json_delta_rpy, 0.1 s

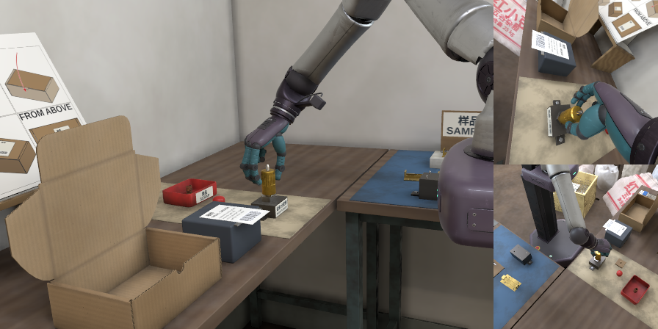R 558 -279 87, 0 0 -100, 61 79 0, 38, tips 15 20 124, 24 73 125, 6 73 125, -10 40 66, -21 39 59. Base. Camera 93 828 431, 41 -88 -25, -91 -41 -6

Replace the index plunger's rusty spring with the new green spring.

{"arm": {"rotation": {"roll": 0.2, "pitch": 0.1, "yaw": 10.0}, "grip": 0.35}}
